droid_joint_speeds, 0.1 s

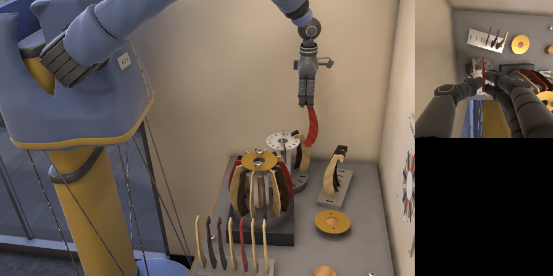R joints 124 -5 -136 94 -42 32 -76, 747 127 369, -2 -6 -100, -11 -99 6, 0, tips 0 -11 176, 15 10 178, -15 10 177. Torso joints 889. Base. Camera 678 -1302 1071, -19 84 -51, 98 16 -10

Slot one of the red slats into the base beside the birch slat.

[-0.39, 0.14, 0.27, -0.02, -0.40, -0.37, -0.16, 1.00, 0.000, 0.000, 0.000, 0.000, 0.000, 0.000, 0.000, 0.000, 0.000, -0.003, 0.000, 0.000, 0.00]
